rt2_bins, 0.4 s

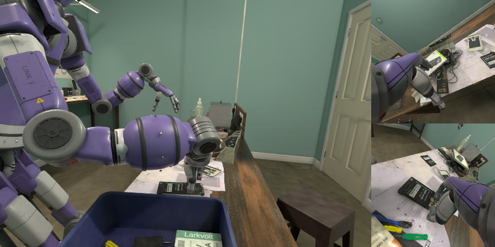R 482 -228 18, 0 0 -100, 25 97 0, 10, tips 17 29 106, 18 65 107, 6 43 74, -10 40 66. L 484 257 191, 0 0 -100, -94 34 0, 96, tips 15 12 123, 21 -106 124, 4 -106 125, -13 -107 122. Base. Camera 309 -752 329, 27 94 -20, 96 -27 5

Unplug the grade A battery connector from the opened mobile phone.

0 128 128 117 128 128 128 228 128 128 128 128 128 128 128 128 128 128 128 128 128 128 128 128 128 128 0 128 128 128 128 128 128 128 128 128 128 128 128 128 128 128
